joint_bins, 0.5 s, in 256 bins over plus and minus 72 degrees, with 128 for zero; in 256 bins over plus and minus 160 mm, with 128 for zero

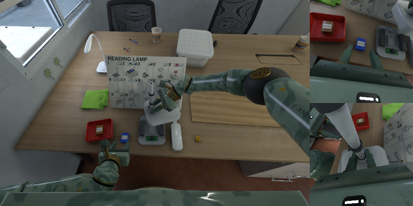R joints 80 10 -129 53 -17 55 -130, 485 15 125, -20 76 -61, 97 26 1, 25. L joints 15 41 -78 116 -9 -84 -65, 333 154 65, 77 -2 -64, -2 -100 1, 50. Torso joints 402. Base. Head 0 54. Camera 118 0 680, 59 0 -81, 0 -100 0

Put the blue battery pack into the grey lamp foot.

128 128 128 128 128 128 128 0 135 122 127 108 125 143 128 109 128 128 128 128 128 128
